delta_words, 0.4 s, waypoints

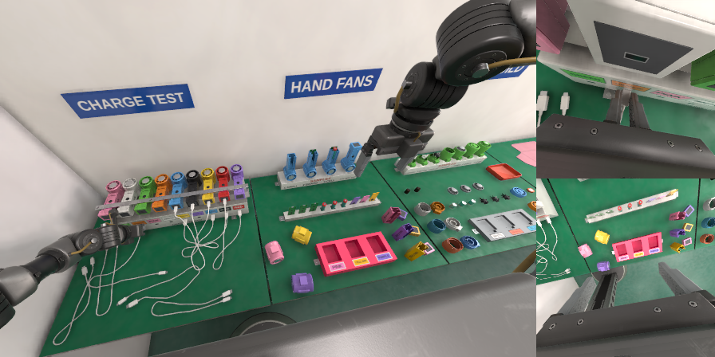R 288 360 345, 0 100 0, 98 0 18, 110. L -561 789 387, -11 83 55, 98 0 19, 13. Base. Camera 839, 0 76 65, 100 0 0

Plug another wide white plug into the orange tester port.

R right 1 near 1 L right 1 up 1 near 2 tipaway 0 open 11 B500500500
